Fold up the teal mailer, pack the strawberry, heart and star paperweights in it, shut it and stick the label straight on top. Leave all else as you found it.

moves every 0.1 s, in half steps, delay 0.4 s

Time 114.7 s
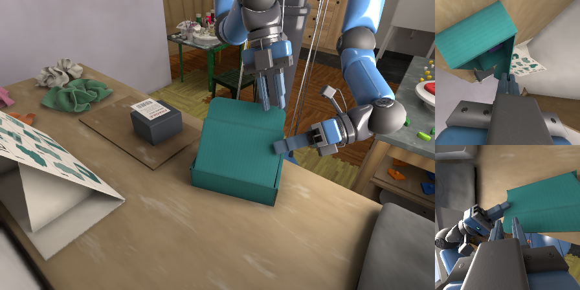C539 R533573372521590462411534530023e512554468 L534593361407538499474435429004e604558443

R507556517502500498500 L499506504489494506500
R505556509 L501506506489496504500
R500556502 L501508506489498504500
R499556496 L501508508487498506500
R499554494 L501508508487498508500
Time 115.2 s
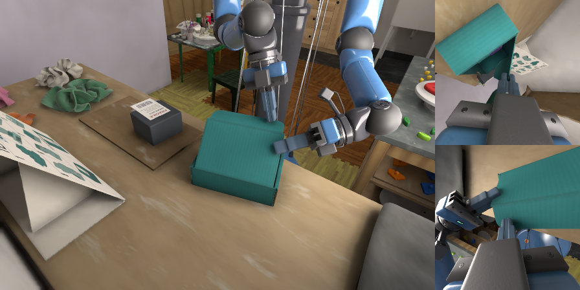C539 R536588382522590462410534527000e511559482 L535595363406535496475427436004e604559446

R499548494 L503508509487498508500
R497538493 L503510509485500508500
R499530496 L502510510485500506500
R500522498 L504512511485500506500
R500516502 L504514513485502506500
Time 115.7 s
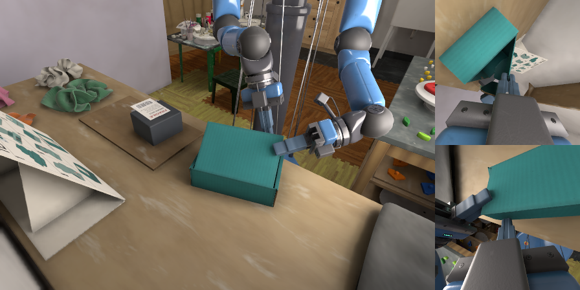C539 R535601381522590462410534527000e510560484 L535597365405530490479417448004e605560450

R500510502 L504514513485502506500
R502506502 L502512510487502504500
R501502504 L502512510489502504500
R503498507 L503510509491502503500
R507488521 L503506509496502501500
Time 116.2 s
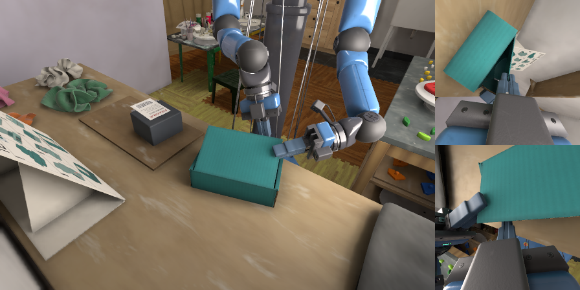C539 R535607380523590463410534528000e510560484 L535600366404523485485409461004e606560453

R509476532
R496454516 L501502506
R476436486
R450446458
R434472445
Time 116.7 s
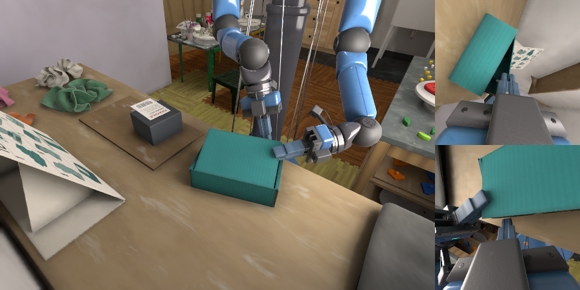C539 R536606384523590463410534528000e510560487 L536602367403519484487406470004e606561453

R447502462
R472522486
R490518498
hold
R501502504
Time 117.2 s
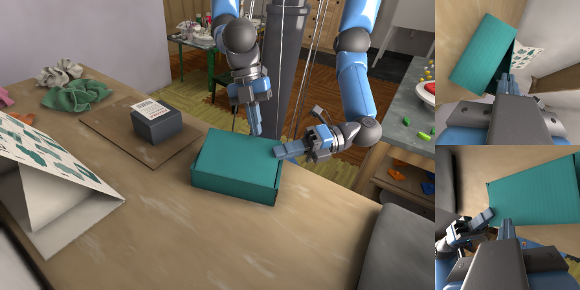C539 R525594376523590463410534528000e509559480 L536602367403519484487406469004e606561453

hold
L502502502500500500517
hold
hold
hold
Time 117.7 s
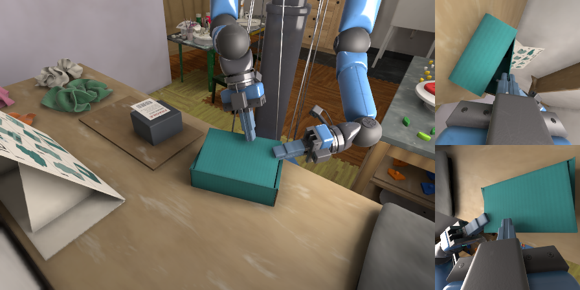C539 R523597375523590463410534528000e508558479 L536602367403519484487406469004e606561453

hold
hold
hold
L499498504
R502504502 L499496504
L502496502
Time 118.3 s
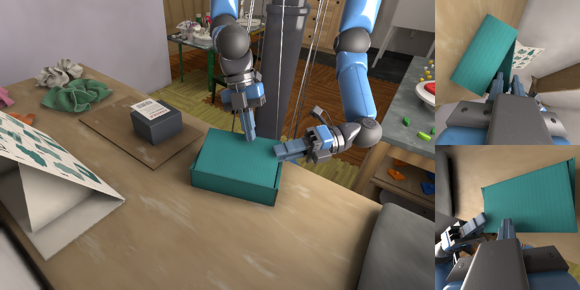C539 R523597375522590463410534528000e508558479 L536603367403519484487406469021e606561453

R501504504 L508496501
L519496497
L529498492
L542498488
R502504502 L550500488
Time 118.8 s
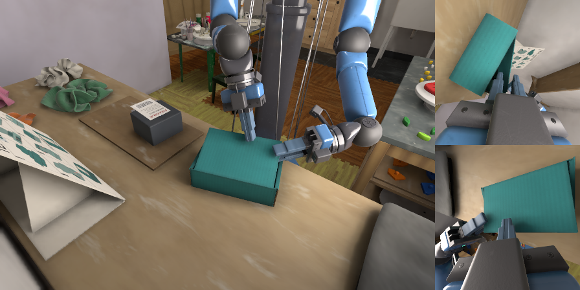C539 R523597375522590463410534528000e508558479 L536602367403519484487406469021e606561453

L552500488
R502504502 L550496490
R501510504 L542486490
R503518509 L534476491
R502524510 L529458492
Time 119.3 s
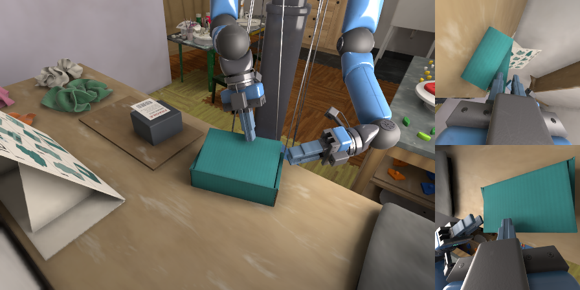C539 R523597375522590463410534528000e508558479 L546602364403519484487406469021e608560451

R504526511 L527442494
R502526510 L518444499
R503526509 L510458502
R503522507 L504478503
R501518504 L502492502
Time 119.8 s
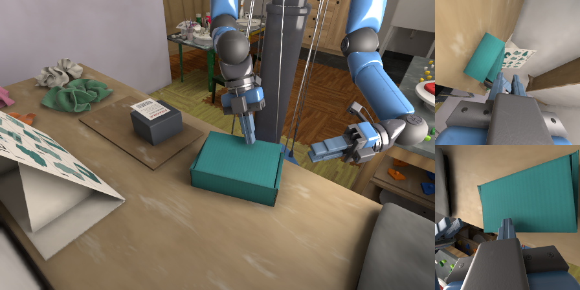C539 R523601376522590462410534528000e508559481 L557594361403519484487406469021e610560450

R501516504
R501512504
R501506504
hold
hold
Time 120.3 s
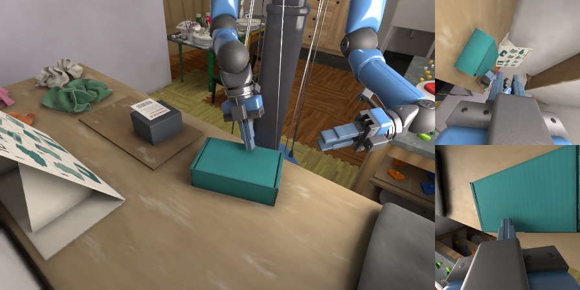C539 R523607377523590462410534528000e508559483 L559586360403519484487406469021e611560451

R501476504500500500540 L500494502498502498479
R497448506 L498486502495504493500
R479428517499502496500 L494482501492506489500
R456426534497504493500 L491484503488510486500
R429446554496504489500 L488480502483514481500
R407468567496506485500 L486478502481516477500
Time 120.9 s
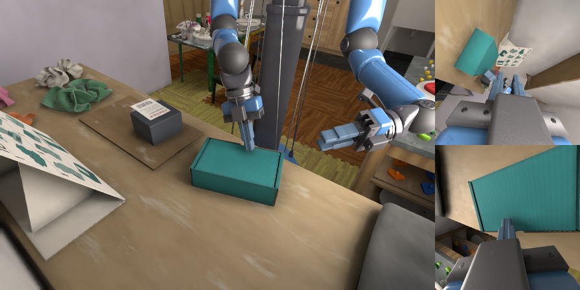C539 R523606378522590463410534528000e508560483 L559586360403519485486406470021e611560451

R398480573494510485500 L486478502480516473500
R396484573494512485500 L486480500480516473500
R395488575494514485500 L484482500482516473500
R395492575494516485500 L486484500482516471500
R396496573492516485500 L486490498484516469500
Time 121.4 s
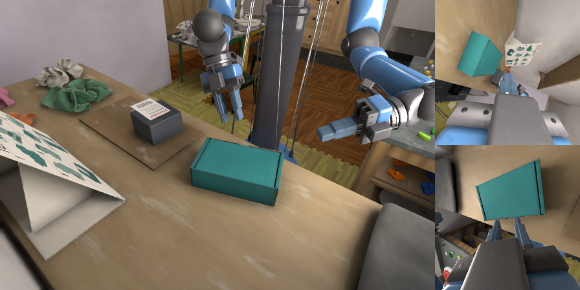C539 R508590388528587459414542530038e504561492 L556581360406533491469406485000e610559448

R394500573492518485500 L484494498486516470500
R393506575493520483500 L484500498489514468500
R393512575491520480500 L484504498491514466500
R394514573487520480500 L484510498493514467500
R394516571485518479500 L486514500497514467500
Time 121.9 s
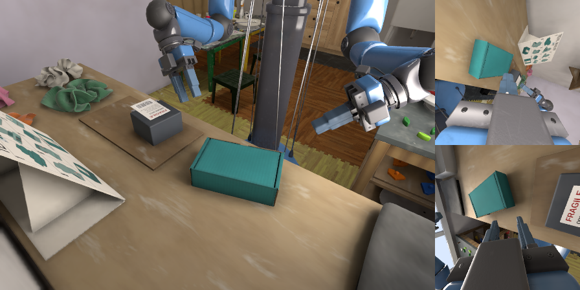C539 R480586408535579449426556537040e505563504 L552576359418557497443418507000e607558442

R396520571485516477500 L488514500498510471500
R401520568483516477500 L490512500500508476500
R420516557485512479500 L494512501501506482500
R443512542490508486500 L496506501500504488500
R470508522495506493500 L500504502501502494500
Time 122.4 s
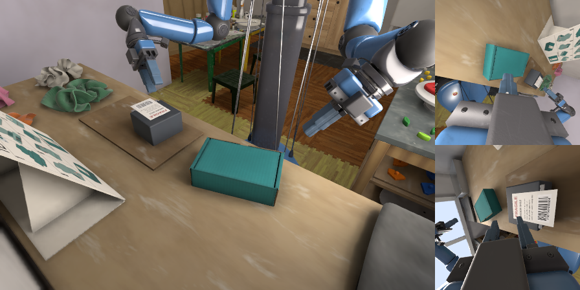C539 R451588427538566435445573541040e501562504 L547578357440580502423441522000e600554434

R491502509 L502502502
hold
hold
R511526492
R521548481
